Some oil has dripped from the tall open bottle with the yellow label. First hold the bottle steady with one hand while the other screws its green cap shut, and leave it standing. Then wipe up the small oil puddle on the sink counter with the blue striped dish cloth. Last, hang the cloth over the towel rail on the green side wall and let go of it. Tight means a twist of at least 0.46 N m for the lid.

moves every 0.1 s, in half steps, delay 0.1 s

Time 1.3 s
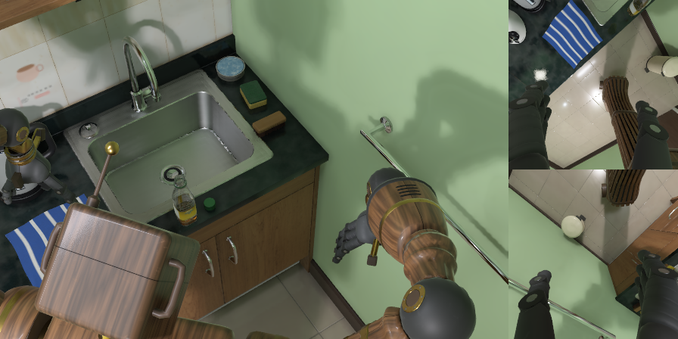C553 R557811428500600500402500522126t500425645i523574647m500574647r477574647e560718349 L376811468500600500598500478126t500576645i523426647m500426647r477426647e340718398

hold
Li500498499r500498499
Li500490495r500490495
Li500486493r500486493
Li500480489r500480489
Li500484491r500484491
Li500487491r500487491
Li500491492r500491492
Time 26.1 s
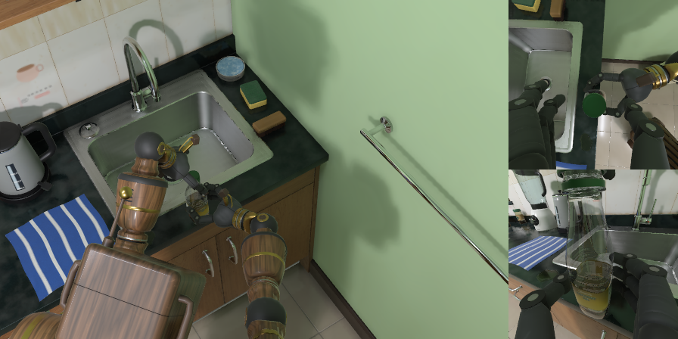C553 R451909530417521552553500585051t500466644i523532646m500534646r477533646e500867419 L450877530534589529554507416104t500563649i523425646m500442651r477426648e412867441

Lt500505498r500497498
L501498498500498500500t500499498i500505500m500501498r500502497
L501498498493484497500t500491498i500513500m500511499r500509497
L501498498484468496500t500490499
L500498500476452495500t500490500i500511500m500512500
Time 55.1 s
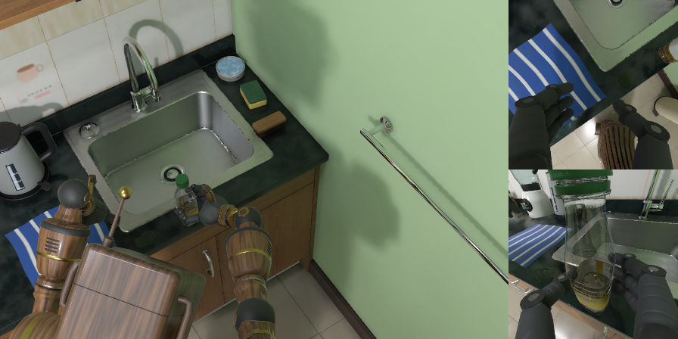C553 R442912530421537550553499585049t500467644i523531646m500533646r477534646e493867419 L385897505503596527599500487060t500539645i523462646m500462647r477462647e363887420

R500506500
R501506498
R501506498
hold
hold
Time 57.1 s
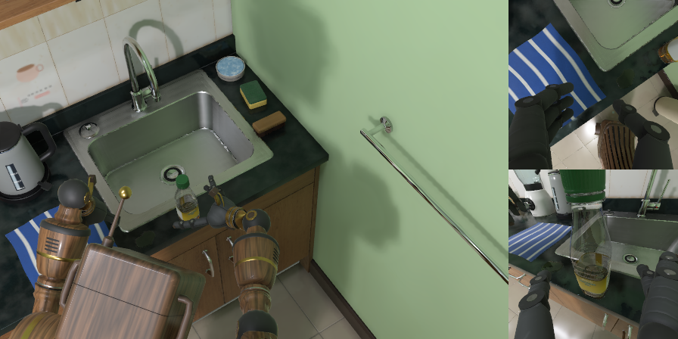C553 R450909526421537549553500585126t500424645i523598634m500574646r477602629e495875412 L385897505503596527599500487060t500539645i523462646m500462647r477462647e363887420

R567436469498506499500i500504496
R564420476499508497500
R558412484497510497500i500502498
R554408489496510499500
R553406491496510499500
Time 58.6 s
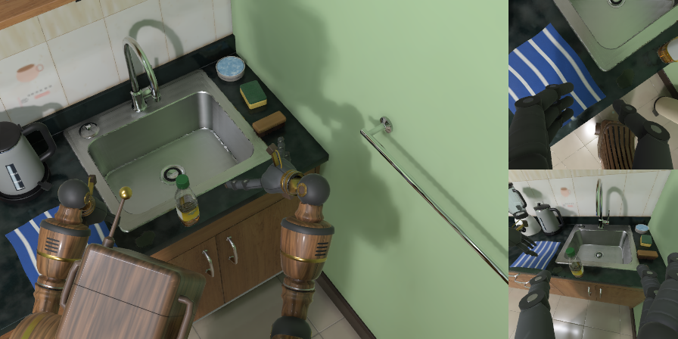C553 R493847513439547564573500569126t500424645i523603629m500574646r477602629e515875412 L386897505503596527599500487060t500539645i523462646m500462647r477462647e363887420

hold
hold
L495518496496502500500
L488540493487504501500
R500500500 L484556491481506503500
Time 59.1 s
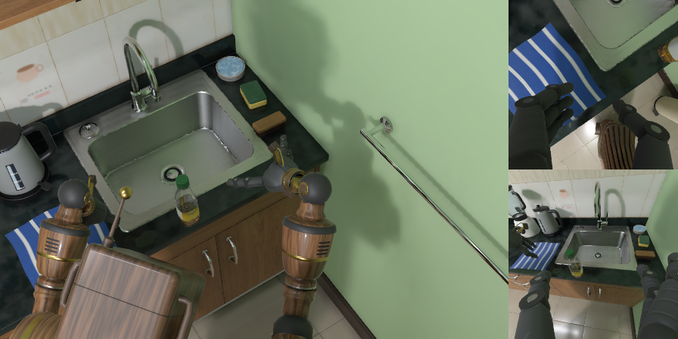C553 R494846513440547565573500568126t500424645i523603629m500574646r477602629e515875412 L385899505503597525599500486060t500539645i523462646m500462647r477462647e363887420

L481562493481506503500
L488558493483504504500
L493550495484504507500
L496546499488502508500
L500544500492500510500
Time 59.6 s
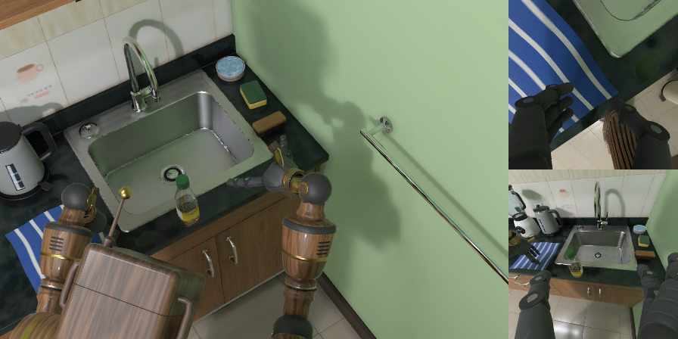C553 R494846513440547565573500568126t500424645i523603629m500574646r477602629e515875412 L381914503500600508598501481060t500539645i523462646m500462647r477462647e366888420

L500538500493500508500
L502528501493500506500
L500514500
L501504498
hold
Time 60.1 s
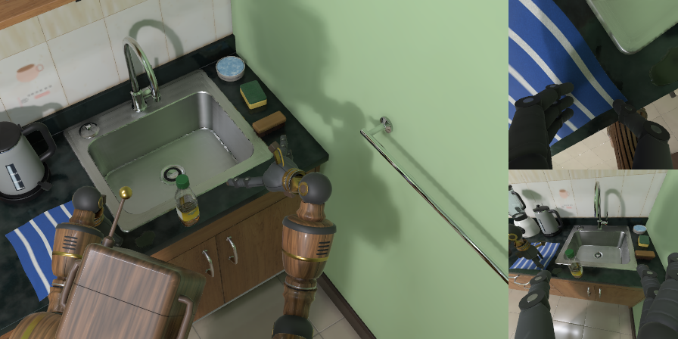C553 R494846513440547565573500568126t500424645i523603629m500574646r477602629e515875412 L381924503495600502598506481060t500539645i523462646m500462647r477462647e371889420

hold
L500502500
L500506500
L500508500
L500510500
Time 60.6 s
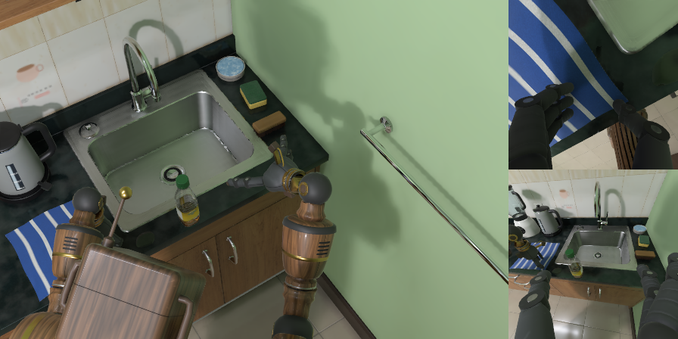C553 R494846513440547565573500568126t500424645i523603629m500574646r477602629e515875412 L381924503494600502598506481060t500539645i523462646m500462647r477462647e371889420

L501510498
L501510498
L500510500
L500498500
L498498499t500502501
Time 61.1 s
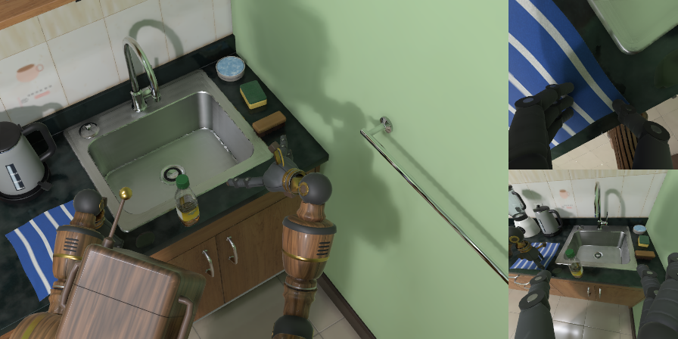C553 R494846513440546565573500568126t500424645i523603629m500574646r477602629e515875412 L382926503495600502598505481059t500538644i523462646m500462647r477462647e372889420

hold
hold
hold
hold
Lt500496500i500504500m500504500r500504500
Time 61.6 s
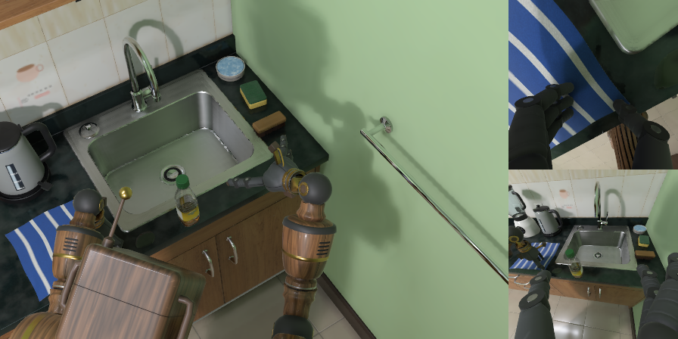C553 R494846513440547565573500568126t500424645i523603629m500574646r477602629e515875412 L381926503495600502598506481060t500540645i523462646m500462647r477462647e372889420

Lt500495500i500505500m500505500r500505500
Lm500505500r500505500
Lt500495500i500505500m500505500r500505500
Lt500495500i500505500m500505500r500506500
Lt500495500i500505500m500505500r500506500
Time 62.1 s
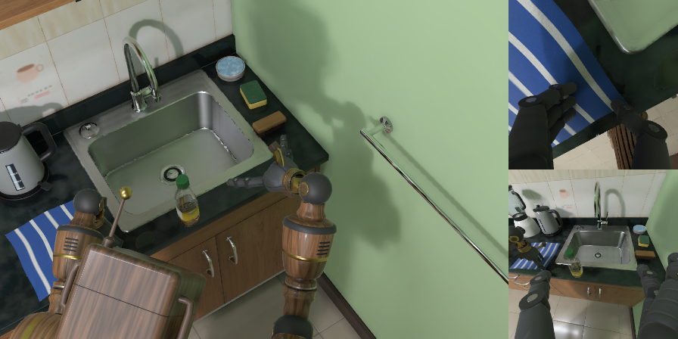C553 R494846513440547565573500568126t500424645i523603629m500574646r477602629e515875412 L381926503495600502598506481052t500536645i523467646m500467647r477467647e372889420

Lt500495500i500505500m500506500r500506500
Lt500495500i500505500m500506500r500506500
Lt500495500i500505500m500506500r500506500
Lt500494500i500505500m500506500r500506500
Lt500494500i500505501m500506500r500506500
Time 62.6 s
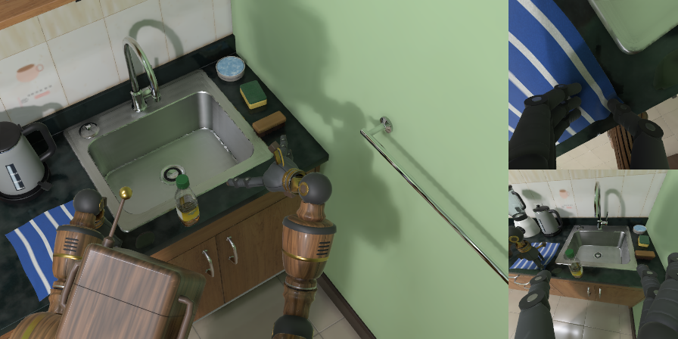C553 R494846513440547565573500568126t500424645i523603629m500574646r477602629e515875412 L381926503495600502598506481038t500530645i523474646m500475647r477475647e372889420

Lt500494500i500505501m500506500r500506500
Lt500494500i500505500m500506500r500506500
Lt500494500i500506500m500506500r500506500
Lt500494500i500507500m500506500r500506500
Lt500495500i500506500m500506500r500506500
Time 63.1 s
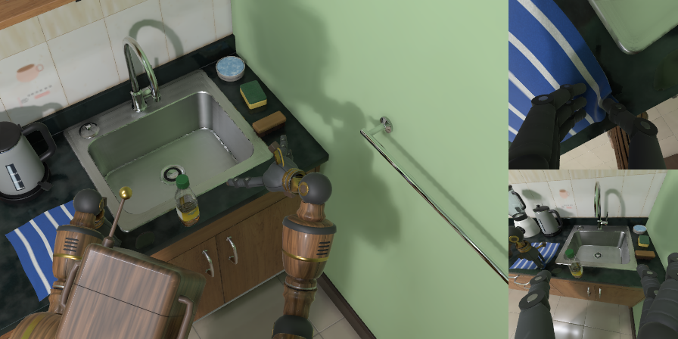C553 R494846513440547565573500568126t500424645i523603629m500574646r477602629e515875412 L381926503494600502598506481022t500523645i523481647m500483647r477484647e372889420

Lt500495500i500506500m500506500r500506500
Lt500495500i500507500m500506500r500506500
Lt500495500i500506500m500506500r500506500
Lt500495499i500507499m500506499r500507499
Lt500495500i500507499m500506499r500507499
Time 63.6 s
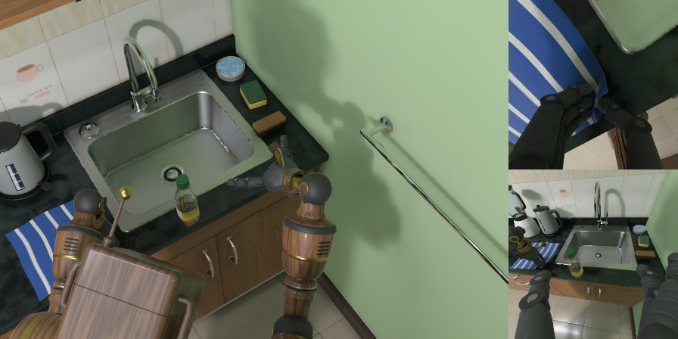C553 R494846513440547565573500568126t500424645i523603629m500574646r477602629e515875412 L381926503494600502598506481007t500516645i523490647m500491647r477492647e372889420

L500502500t500495500i500506500m500506500r500506500
L500504500t500495500i500505500m500505500r500504500
L498506499t500495500i500504500
Lt500494497i500503498m500506497r500504498
Lt500483492i500508496m500512495r500509496
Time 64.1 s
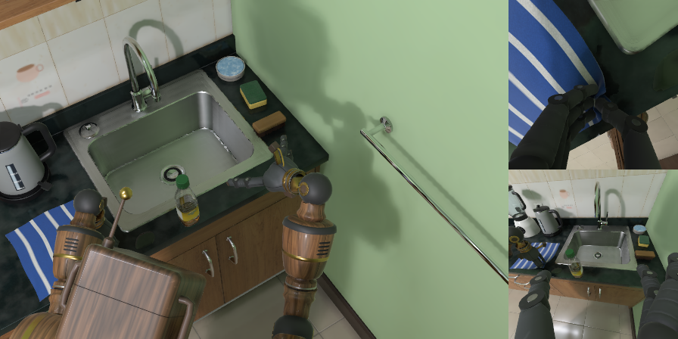C553 R494846513440546565573500568126t500424645i523603629m500574646r477602629e515875412 L381926503495600502598506481000t500512646i523498647m500495648r477499647e372889420

Lt500473485i500513493m500518491r500514493
Lt500471482i500513493m500520490r500514492
L498504499t500472483r500509495
Li500504498
hold
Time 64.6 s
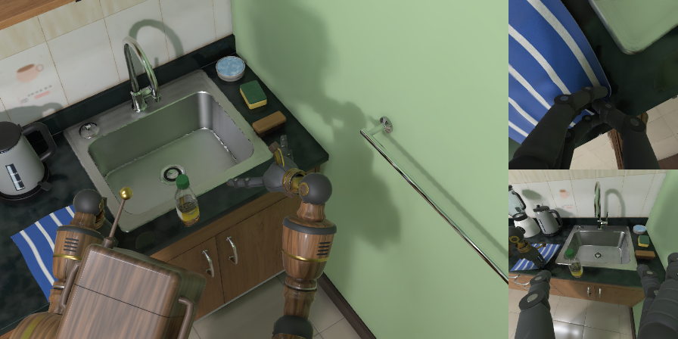C553 R494846513440546565573500568126t500424645i523603629m500574646r477602629e515875412 L381926503494600502598506481000t500507644i523511640m500492648r477513640e372889420

hold
hold
Lt500477485
hold
L500494500501496498500
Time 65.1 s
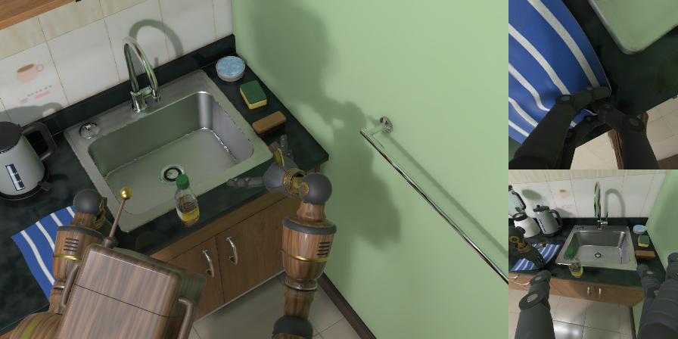C553 R494846513440546565573500568126t500424645i523603629m500574646r477602629e515875412 L381926503494600502598506481000t500506643i523512640m500491649r477514639e372889420

L498482499504490495500
L500470500507486492500
L508464501508484490500
L526460506507482492500
L550460516507482494500
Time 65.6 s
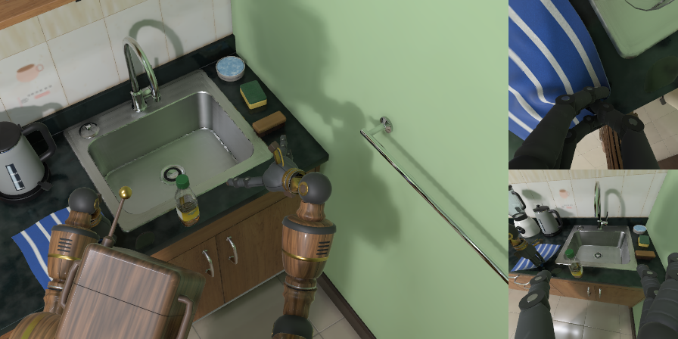C553 R494846513440547565573500568126t500424645i523603629m500574646r477602629e515875412 L382921503499600507600502491000t500504642i523512640m500490649r477514639e369889419

L566458522509480495500
L573458523510478496500
L576458524510480497500
L577460522510482497500
L579464523506486500500
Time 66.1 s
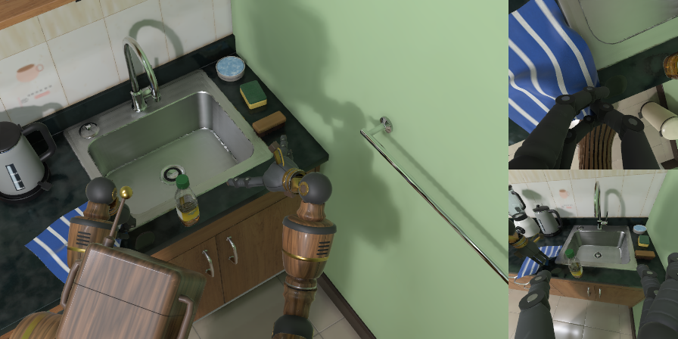C553 R494846513440547565573500568126t500424645i523603629m500574646r477602629e515875412 L400909509502599515599497510000t500504642i523512640m500490649r477514639e383888424

L583472525503492503500
L575490522498498506500
L558514517494500504500
L527534509493500501500
L494548498494500500500
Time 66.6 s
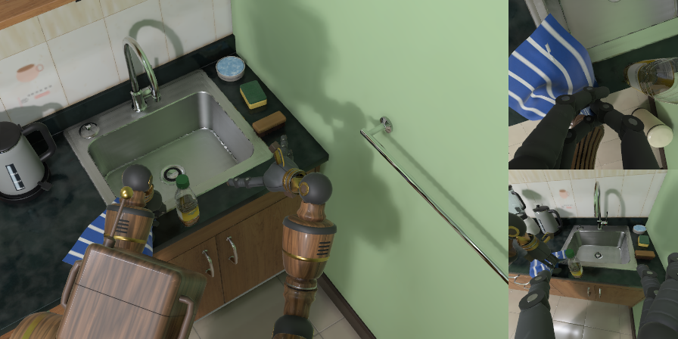C553 R494846513440546565573500568126t500424645i523603629m500574646r477602629e515875412 L420905515498599515599499517000t500504642i523512640m500490649r477514639e403882430

L477552493494500500500
L473550491494500500500
L476544490496500499500
L480538490
L485528494498500499500
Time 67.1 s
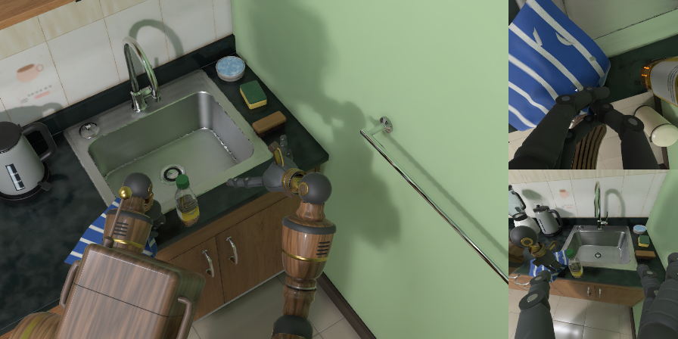C553 R494846513440547565573500568126t500424645i523603629m500574646r477602629e515875412 L416919514498600509599500517000t500504642i523512640m500490649r477514639e399885428

L493512497
hold
hold
hold
hold
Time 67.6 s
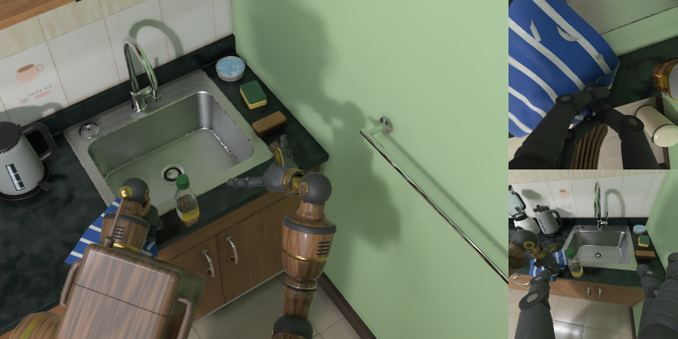C553 R494846513440547565573500568126t500424645i523603629m500574646r477602629e515875412 L414923513498600508599500517000t500504642i523512640m500490649r477514639e398886427

hold
hold
hold
hold
hold
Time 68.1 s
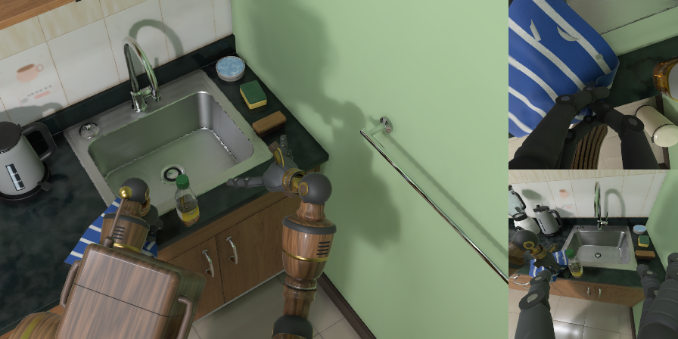C553 R494846513440547565573500568126t500424645i523603629m500574646r477602629e515875412 L414923513498600509599500517000t500504642i523512640m500490649r477514639e398886427

hold
hold
hold
hold
hold
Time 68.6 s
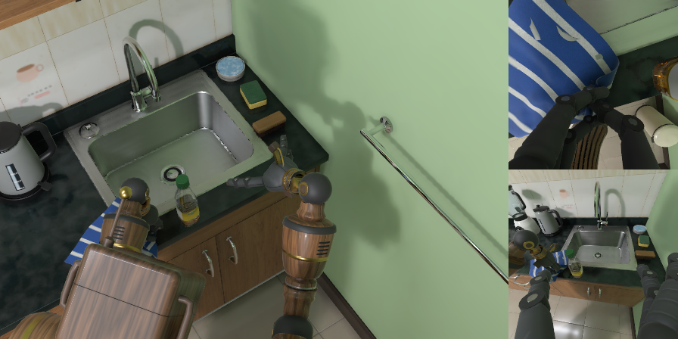C553 R494846513440547565573500568126t500424645i523603629m500574646r477602629e515875412 L414922513498600509599500517000t500504642i523512640m500490649r477514639e398886427

L500502500
L500508500
L501510498
L501510498
L498510499
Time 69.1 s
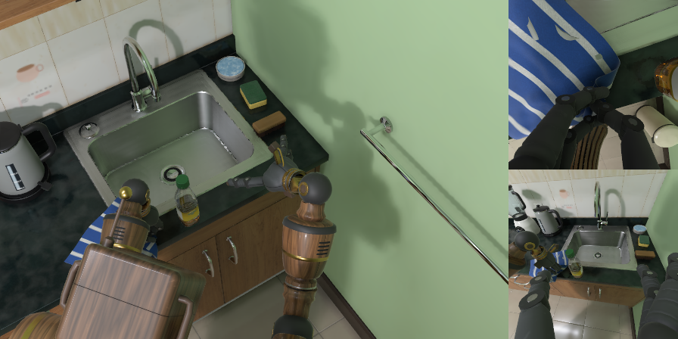C553 R494846513440547565573500568126t500424645i523603629m500574646r477602629e515875412 L414924513498600508599500517000t500504642i523512640m500490649r477514639e398886426

L498510499
L500510500
L501510498
L500500500
hold
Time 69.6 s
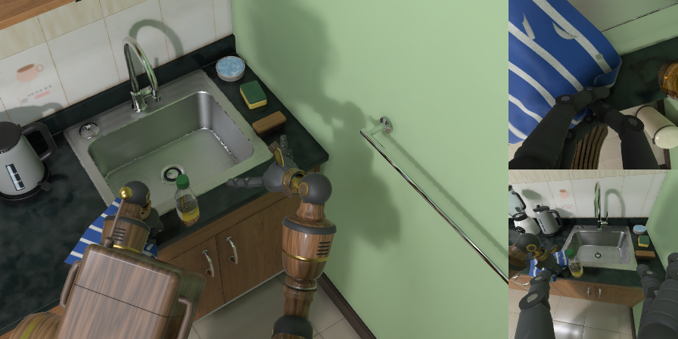C553 R494846513440546565573500568126t500424645i523603629m500574646r477602629e515875412 L414926513498600509599500517000t500504642i523512640m500490649r477514639e398886426

L500500500
hold
hold
hold
L502500501
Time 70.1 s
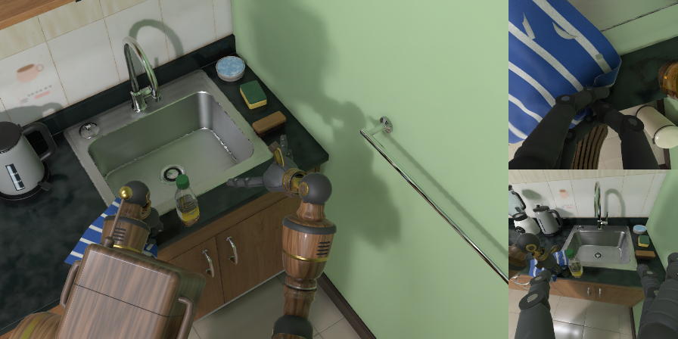C553 R494846513440547565573500568126t500424645i523603629m500574646r477602629e515875412 L414926513498600509599500517000t500504642i523512640m500490649r477514639e398886426

L509502506
L520502510
L528504516
L533504520
L529504518
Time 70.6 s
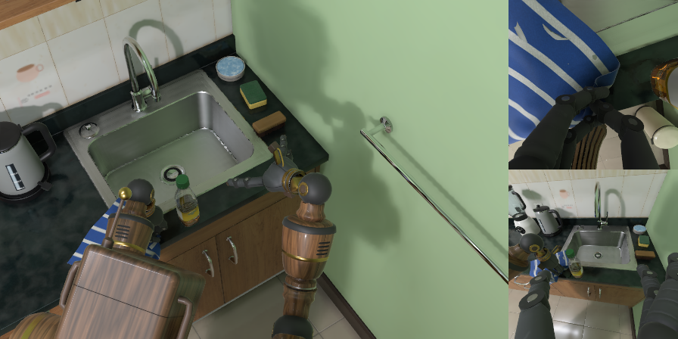C553 R494846513440546565573500568126t500424645i523603629m500574646r477602629e515875412 L417926515498600509599500517000t500504642i523512640m500490649r477514639e400884428

L523504513
L503504503
L485506494t500480487
L471504486
L462506482
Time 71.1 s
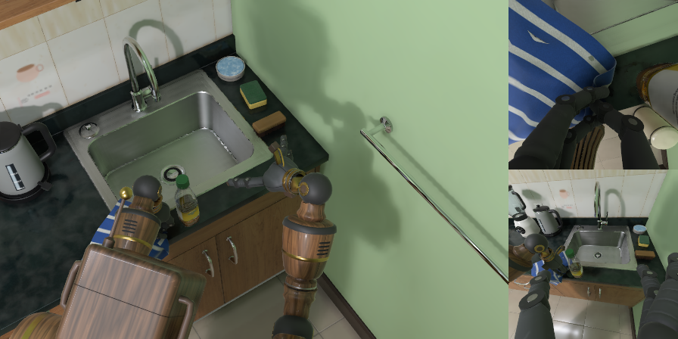C553 R494846513440546565573500568126t500424645i523603629m500574646r477602629e515875412 L421926517499600509599500517000t500503642i523512640m500490649r477514639e403882430

L460506482
L458506481
L460506482
L462506482
L464506483
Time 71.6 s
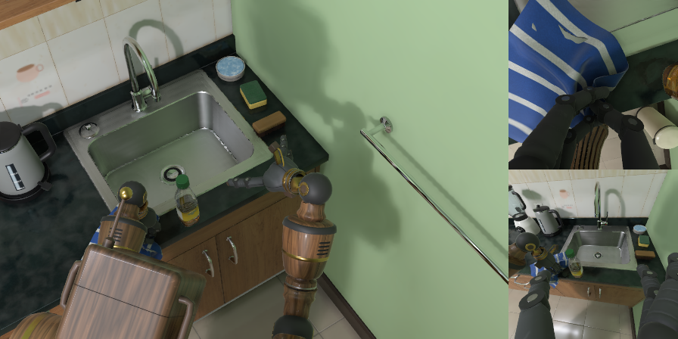C553 R494846513440546565573500568126t500424645i523603629m500574646r477602629e515875412 L411926513499600509599500517000t500503642i523512640m500490649r477514639e395887425

L470506488
L490506498
L512506509
L525506519
L532506522
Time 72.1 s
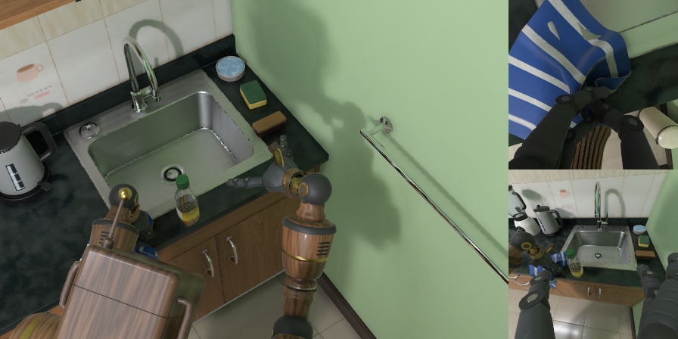C553 R494846513440546565573500568126t500424645i523603629m500574646r477602629e515875412 L407926511498600509599500517000t500503642i523512640m500489649r477514639e392888424

L536506523
L536506523
L534506522
L534504522
L530504521
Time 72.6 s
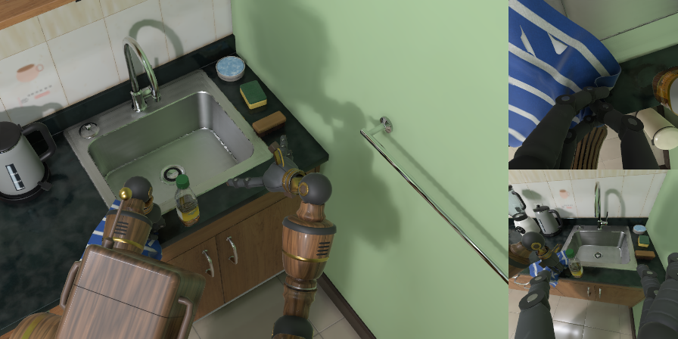C553 R494846513440546565573500568126t500424645i523603629m500574646r477602629e515875412 L416926517498600508599501517000t500503642i523512640m500489649r477514639e399883430

L522506515
L506506500
L490506487
L477506476
L471506471
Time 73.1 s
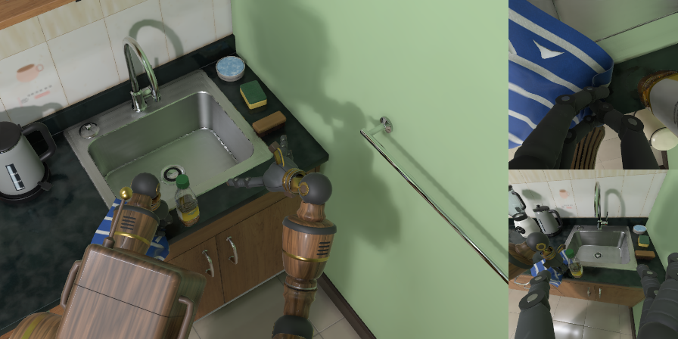C553 R494846513440546565573500568126t500424645i523603629m500574646r477602629e515875412 L419926519498600509599500517000t500503642i523512640m500489649r477514639e402881431

L467506469
L467506469
L467506469
L469506470
L472506474
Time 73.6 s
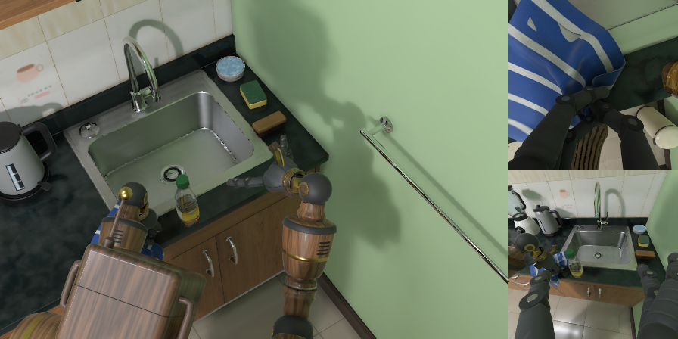C553 R494846513440546565573500568126t500424645i523603629m500574646r477602629e515875412 L412926512499600509599500517000t500503642i523512640m500489649r477514639e396888424

L478506478
L495506491
L511506504
L526506515
L535506520
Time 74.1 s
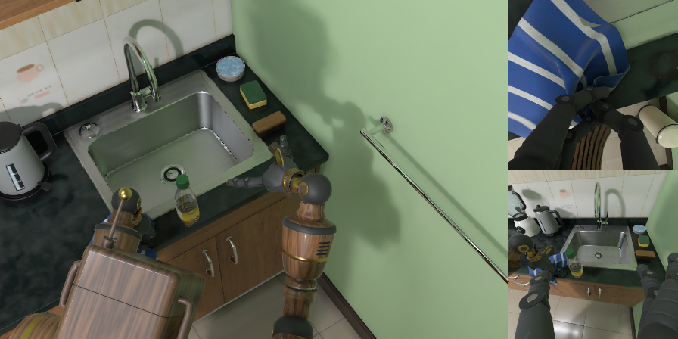C553 R494846513440546565573500568126t500424645i523603629m500574646r477602629e515875412 L409926508498600509599500517000t500503642i523512640m500489649r477514639e393890422

L537506521
L537506521
L537504521
L535504520
L532504517
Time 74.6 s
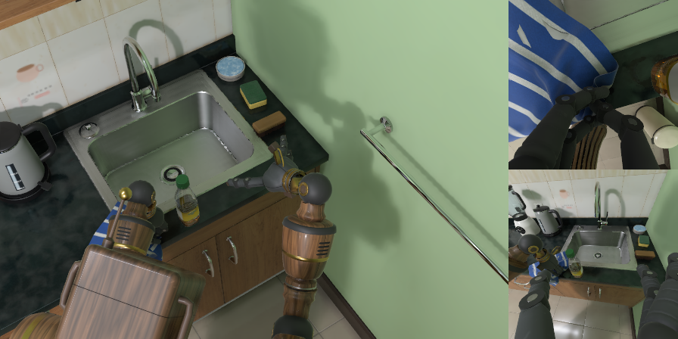C553 R494846513440546565573500568126t500424645i523603629m500574646r477602629e515875412 L418926514498600508599501517000t500503642i523512640m500489649r477514639e401885427

L523506513
L505506504
L485506494
L468504487
L459506484
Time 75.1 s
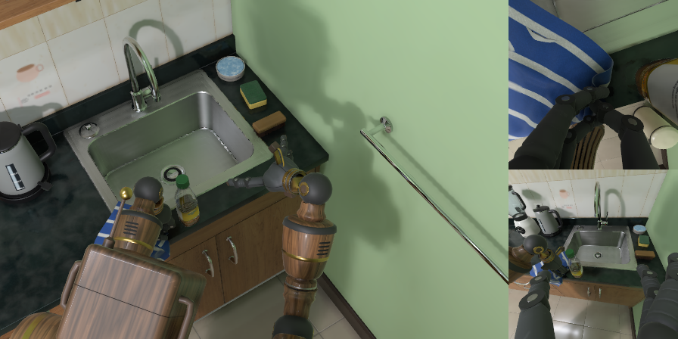C553 R494846513440546565573500568126t500424645i523603629m500574646r477602629e515875412 L421926516498600509599500517000t500503642i523512640m500489649r477514639e403883429

L458506481
L458506481
L457506483
L460506482
L464506483
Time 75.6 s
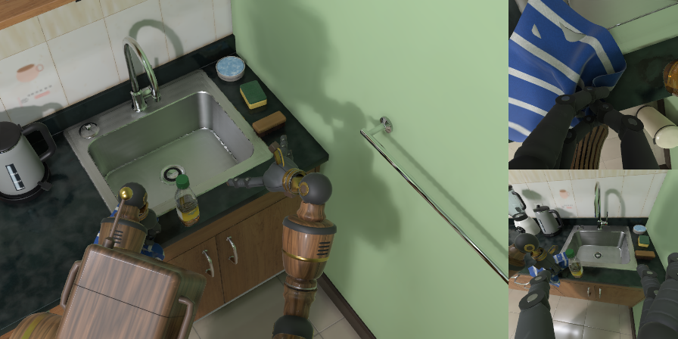C553 R494846513440546565573500568126t500424645i523603629m500574646r477602629e515875412 L411926512499600509599500517000t500503642i523512640m500489649r477514639e395888424

L470506488
L490506498
L510506508
L526506517
L532506522
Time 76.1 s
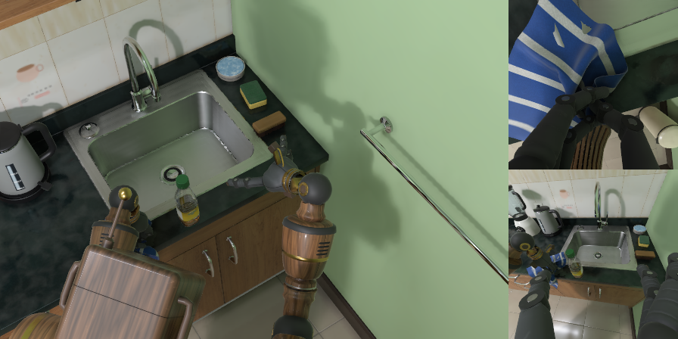C553 R494846513440546565573500568126t500424645i523603629m500574646r477602629e515875412 L407926510498600509599500517000t500503642i523512640m500489649r477514639e392889423

L534506522
L535506520
L535506520
L535506520
L531506519
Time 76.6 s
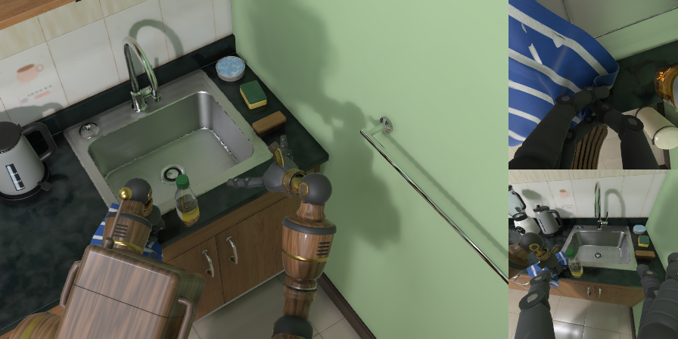C553 R494846513440546565573500568126t500424645i523603629m500574646r477602629e515875412 L416926516498600508599500517000t500503642i523512640m500489649r477514639e399884428

L524506514
L506506502
L485506490
L470506479
L465506475
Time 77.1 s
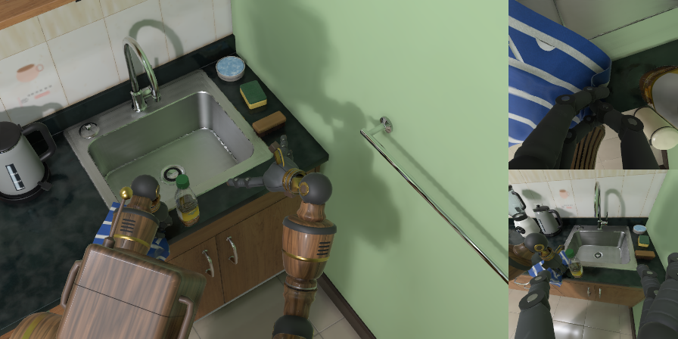C553 R494846513440546565573500568126t500424645i523603629m500574646r477602629e515875412 L419926518498600509599500517000t500503642i523512640m500489649r477514639e402882430

L463506474
L461506474
L461506474
L460506475
L461506474
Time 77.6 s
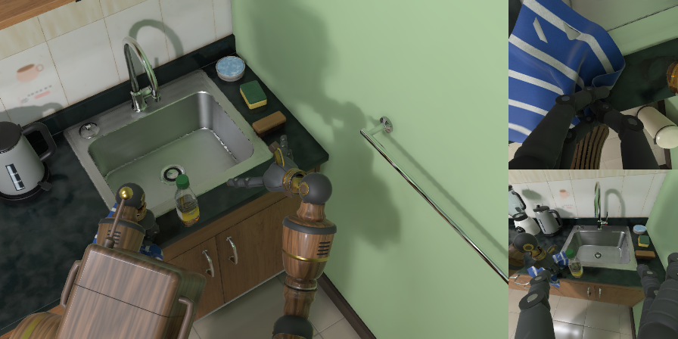C553 R494846513440546565573500568126t500424645i523603629m500574646r477602629e515875412 L410926511499600509599500517000t500503642i523512640m500489649r477514639e394888424

L461506474
L466506478
L473506483
L483506489
hold
